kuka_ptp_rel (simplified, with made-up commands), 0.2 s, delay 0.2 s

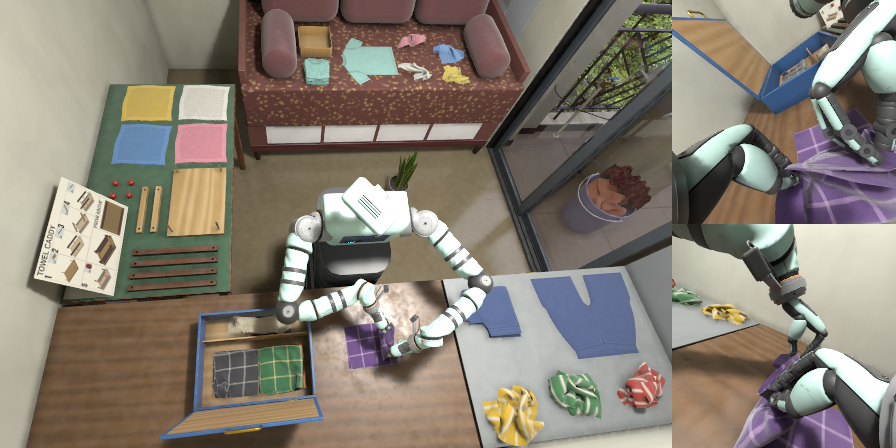R joints 83 36 -75 127 51 -92 143, 442 76 114, 8 50 -86, 99 7 13, 0, tips 12 34 104, 19 44 105, 3 44 105. L joints 81 58 -65 100 113 -61 9, 533 76 113, -11 -8 -99, -43 90 -2, 0, tips 12 -30 105, 15 -42 105, 4 -42 106. Torso joints 164. Base. Camera 715 -296 1580, -44 13 -89, 10 99 9

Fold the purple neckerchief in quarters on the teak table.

R: PTP_REL {A1 0.14, A2 2.55, A3 -0.88, A4 1.00, A5 0.37, A6 2.18, A7 -1.15}
L: PTP_REL {A1 2.71, A2 -4.30, A3 -2.02, A4 -3.54, A5 1.26, A6 -4.46, A7 -1.19}
